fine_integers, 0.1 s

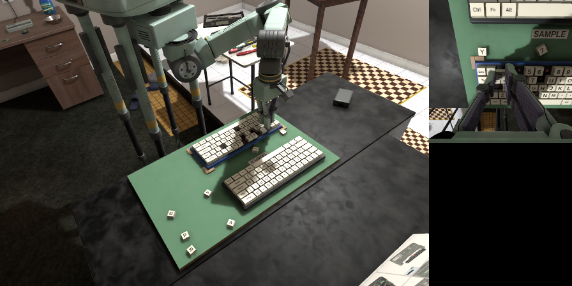R 608 -29 72, 0 0 -100, -29 -96 0, 15. Base. Camera 949 -620 635, -51 51 -69, 77 63 -10
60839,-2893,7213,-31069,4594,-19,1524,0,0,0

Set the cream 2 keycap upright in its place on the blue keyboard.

60742,-2869,6313,-31072,4602,-26,1060,15,-2,-1
